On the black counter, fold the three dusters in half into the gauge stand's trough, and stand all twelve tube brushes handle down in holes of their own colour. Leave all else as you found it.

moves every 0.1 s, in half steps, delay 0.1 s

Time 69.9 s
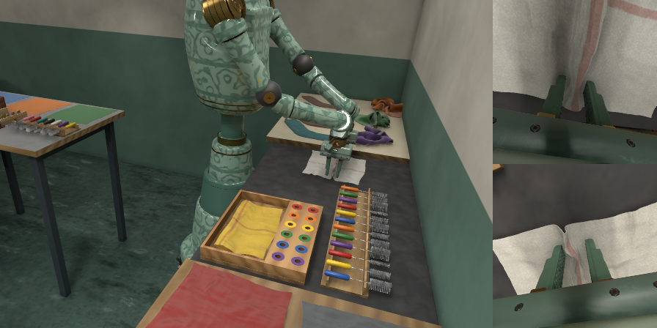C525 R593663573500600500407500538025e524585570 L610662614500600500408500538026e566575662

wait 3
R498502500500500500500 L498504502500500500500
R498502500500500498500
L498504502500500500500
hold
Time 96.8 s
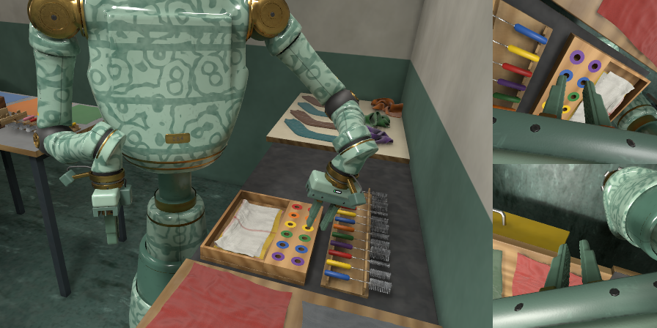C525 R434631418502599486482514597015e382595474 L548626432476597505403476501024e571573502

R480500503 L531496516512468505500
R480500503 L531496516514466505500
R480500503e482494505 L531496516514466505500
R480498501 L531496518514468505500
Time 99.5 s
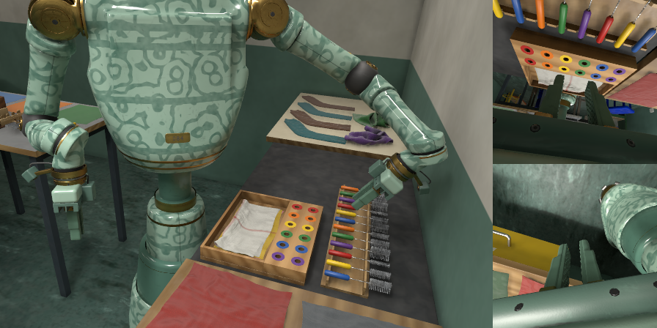C525 R413631420502599486482514597015e369590484 L577623455444581518470500405030e584555510

hold
R500504500 L498502500
R500514500e500516498 L498514500e508500498
R500530500e498532496 L500532502e516506495
R500546500e500542500 L500546500e514520493
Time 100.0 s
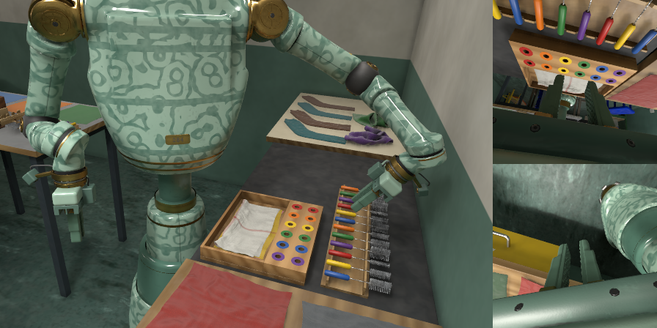C525 R413633421502599486482514597015e369591485 L576626455444581518470500405030e584555510

R500554500e506544506 L502554500e508530492
R498552500502500500500e506544506 L502550500e508532492
R498546502e502542502 L500544502e508530496
R500540500e498540500 L498540500e508530498
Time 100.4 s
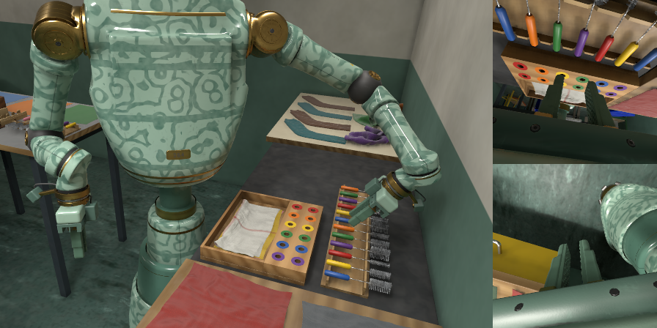C525 R413643420502599486482514597015e370600485 L576635455444581518469500405030e586560508

R500538500e498538498 L500538500e506530498
R500536500e498538500 L500536500e506528496
R500532500e496538500 L500532500e508524498
R500522500e492534494 L500522500e510516499
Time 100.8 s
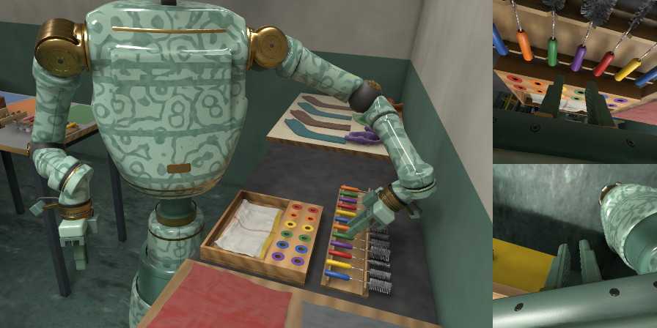C525 R413652420502599487482513597015e370609485 L576644455444581518469500405030e588567507

Re494518496
hold
R500498500498500500500
hold
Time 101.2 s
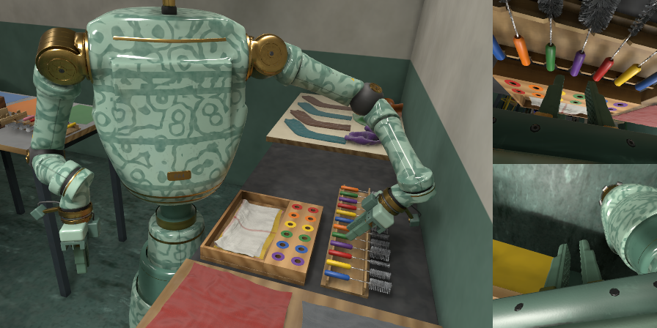C525 R413654420502599486482514597015e369613484 L576647455444581518470500405030e589569507

hold
L500512500
L498524500500500500496
L498536500
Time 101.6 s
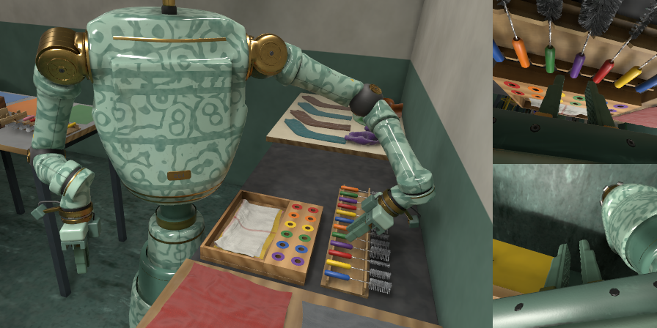C525 R413655420502599486482514597015e369613485 L576648455444581518470500405028e589569507

L500542500500502502500
L500538500
L500530500
L500520502
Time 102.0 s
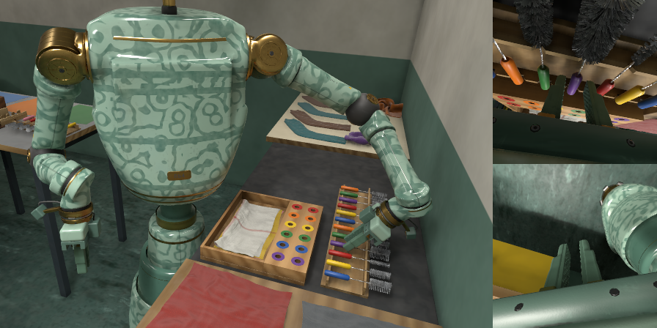C525 R414655420502599486482514597015e369613485 L576656455443580518469500405026e586575504

L500512502
hold
hold
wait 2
L500500500498500500495
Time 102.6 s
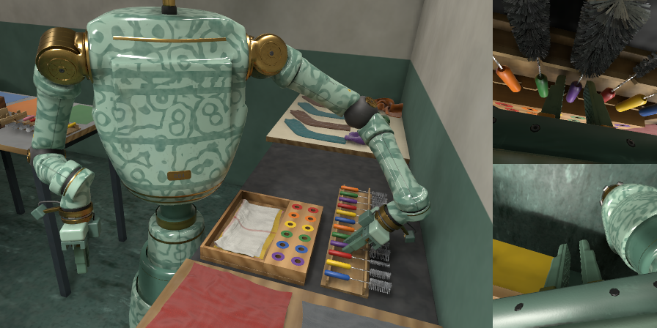C525 R414655420502599486482514597015e369613485 L576659455443580518469500405026e586577504

hold
L500500500500500500495
hold
L498498500500500500495
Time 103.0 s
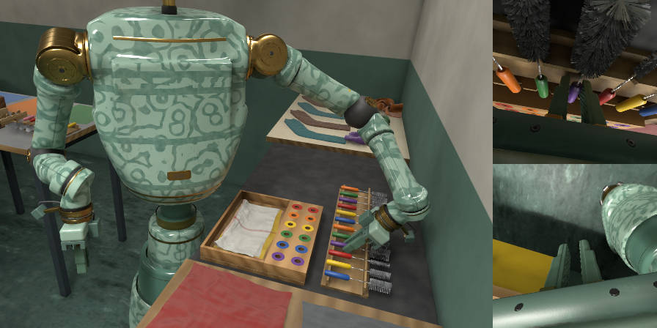C525 R414655420502599486482514597015e369613485 L576659455443580518469499405016e586577504

hold
L500500500500500500496
L500500500
hold
hold
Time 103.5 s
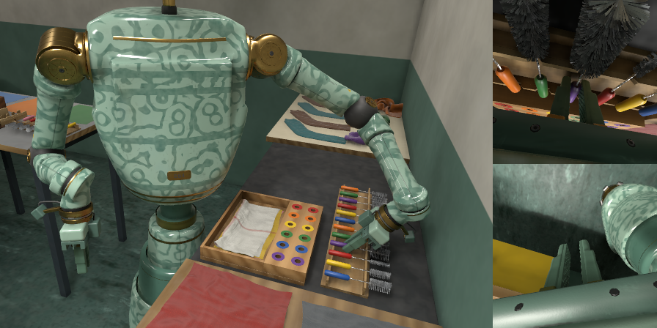C525 R414655420502599486482514597015e369613485 L576659455443580518469499405013e586577504

L500492500
L500482500
L500472500
L498468500
L500468500
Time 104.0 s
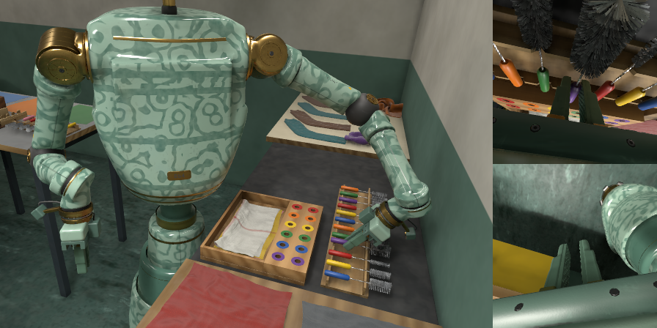C525 R414655420502599486482514597015e369613485 L576656455443580518469499405013e587575505

L500472500500500500500
L500476498498502498500
L498478496496504498500
L498478496492506498500
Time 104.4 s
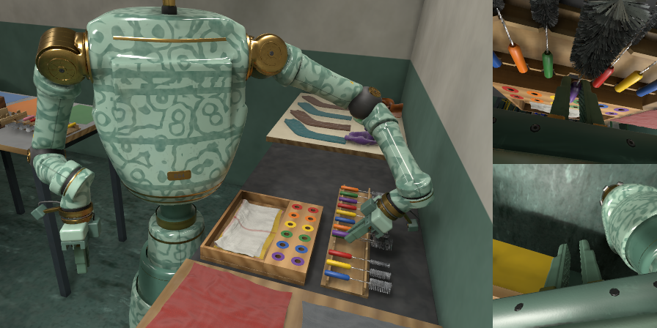C525 R414655420502599486482514597015e369613485 L576650455444581518468499405013e588571507

L498480494488508497500
L498480492486512495500
L495480490484514495500
L495482488482516493500
